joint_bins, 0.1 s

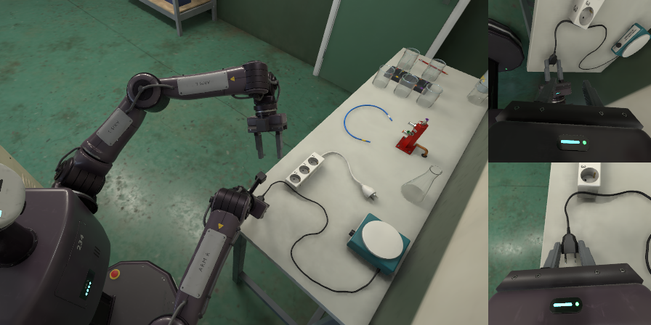R joints 94 -8 -79 62 -66 -12 -77, 576 229 41, 37 46 -81, 79 -61 1, 34. L joints 133 35 -142 50 -71 79 -8, 609 314 184, 13 -64 -76, 85 -32 41, 52. Torso joints 543. Camera 480 -210 838, 6 60 -80, 100 -4 4

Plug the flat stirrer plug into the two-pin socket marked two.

134 132 128 131 135 130 112 0 128 128 128 128 128 128 128 120 128
